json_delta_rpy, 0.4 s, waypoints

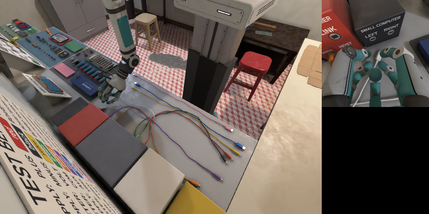R 582 -187 55, 77 -3 -63, -59 -38 -71, 27, tips 0 -29 146, 28 -9 147, 8 11 146, 12 -17 93, -13 -4 146. Base. Camera 717 393 669, -40 -44 -80, -72 70 -3

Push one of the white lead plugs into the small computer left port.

{"arm": {"position": {"x": -22.8, "y": 12.0, "z": 14.2}, "rotation": {"roll": -9.6, "pitch": 1.5, "yaw": -13.2}, "thumb": {"thumb_x": 0.0, "thumb_y": -0.1, "thumb_z": 0.0}, "index": {"index_x": 0.4, "index_y": -0.1, "index_z": 0.4}, "middle": {"middle_x": 0.2, "middle_y": 0.1, "middle_z": -0.3}, "ring": {"ring_x": -0.1, "ring_y": 0.1, "ring_z": 0.2}, "little": {"little_x": -0.1, "little_y": 0.1, "little_z": 0.0}}, "base": {"forward": 0.1, "left": 0.0, "turn_left": 0.0}}
